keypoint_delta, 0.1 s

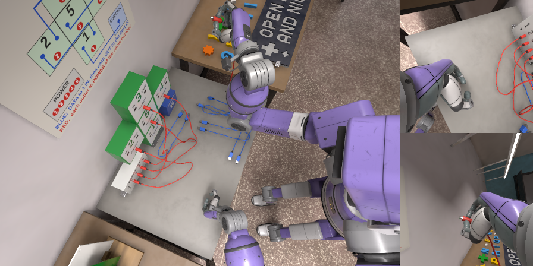R 40 525 547, -62 46 64, 31 -61 73, 1, tips 18 37 106, 18 60 108, 7 44 63, -10 43 57. L 32 1021 114, -8 57 82, 44 -72 54, 12, tips 17 -28 107, 17 -66 108, 6 -44 74, -10 -40 66. Base. Camera 1094, -1 93 36, 100 1 0

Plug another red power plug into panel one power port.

R509471492496491503493495496t500503499i500497498m500500500r500500500 L501504498502495503498502499t500501500i500500500m500500500r500500499 B500500500
